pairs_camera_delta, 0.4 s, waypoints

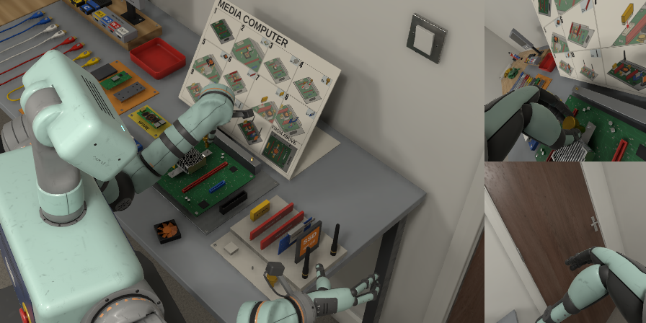R 184 198 1270, 34 -39 86, 94 16 -30, 81, tips 13 -10 103, 18 89 104, 3 90 105. L -85 -64 1745, -1 71 71, 40 65 -65, 17, tips 13 -23 104, 18 -53 105, 3 -53 105. Base. Camera 1306, 1 -69 -72

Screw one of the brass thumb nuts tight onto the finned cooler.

R: position x=+0 y=+0 z=+0 | L: position x=-4 y=+4 z=+18 rotation rx=+0.5 ry=-2.4 rz=-2.4 grip=-15 thumb thumb_x=+1 thumb_y=-10 thumb_z=-3 index index_x=+0 index_y=+7 index_z=-2 middle middle_x=+0 middle_y=+3 middle_z=-1 | base forward=+0 left=+0 turn_left=+0.0
